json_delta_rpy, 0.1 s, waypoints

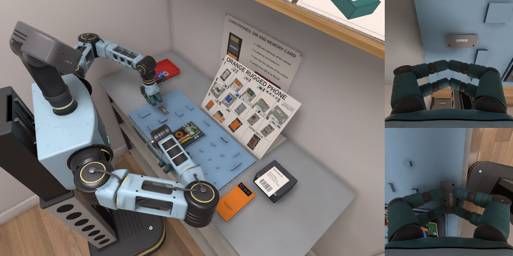R 342 -106 21, 18 -4 -98, -96 -21 -17, 14, tips 19 -15 109, 19 15 109, -19 15 109, -19 -15 109. L 369 245 72, 0 0 -100, 21 -98 0, 0, tips 19 5 108, 19 -8 109, -19 -6 108, -19 7 108. Base. Camera 175 -588 900, 28 56 -78, 90 -44 1

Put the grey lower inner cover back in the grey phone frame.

{"right": {"position": {"x": 1.5, "y": 8.0, "z": 19.7}, "rotation": {"roll": 0.1, "pitch": 0.4, "yaw": 0.3}, "grip": 0.00, "thumb": {"thumb_x": 0.0, "thumb_y": 4.3, "thumb_z": -2.5}, "index": {"index_x": 0.0, "index_y": -7.5, "index_z": -4.5}, "middle": {"middle_x": 0.0, "middle_y": -6.5, "middle_z": -3.7}, "ring": {"ring_x": 0.0, "ring_y": 5.9, "ring_z": -3.6}}, "left": {"position": {"x": -0.6, "y": 0.9, "z": 0.9}, "thumb": {"thumb_x": 0.0, "thumb_y": -1.0, "thumb_z": -0.5}, "index": {"index_x": 0.0, "index_y": 1.2, "index_z": -0.9}, "middle": {"middle_x": 0.0, "middle_y": 1.0, "middle_z": -1.3}, "ring": {"ring_x": 0.0, "ring_y": -1.9, "ring_z": -1.3}}, "base": {"forward": 0.3, "left": 1.1, "turn_left": 0.0}}
